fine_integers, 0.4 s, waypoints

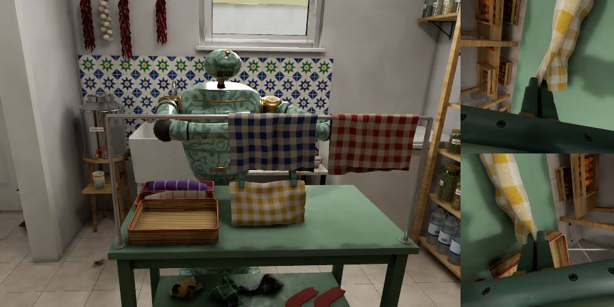R 552 67 146, 60 -1 -80, 80 0 60, 2. L 546 256 147, 60 1 -80, -80 0 -60, 3. Base. Camera 1602 -26 596, -95 5 -30, 4 100 2
55162,6723,14552,18559,18459,6098,249,54623,25580,14743,-18574,18431,-6013,251,0,0,0

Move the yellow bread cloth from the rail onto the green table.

45734,6743,6154,19224,19177,5146,388,45261,25493,6334,-19337,19173,-5045,470,-7,-10,0
